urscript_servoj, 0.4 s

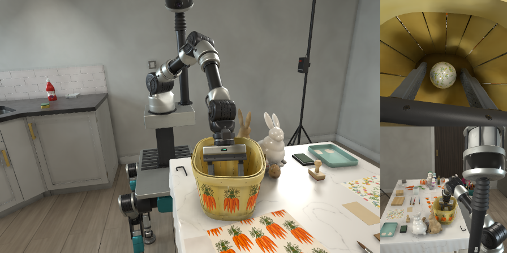R joints -35 57 -27 79 22 26 25, 704 164 33, 43 -6 -90, -32 -94 -9, 73. Torso joints 288. Camera 1286 -13 489, -93 12 -34, 14 99 -5
servoj([-0.6024, 0.9870, -0.4783, 1.3767, 0.3788, 0.4541, 0.4382])
rq_move(110)
set_torso([0.288])

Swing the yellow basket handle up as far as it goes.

servoj([-0.6063, 0.9717, -0.4845, 1.3787, 0.3746, 0.4679, 0.4392])
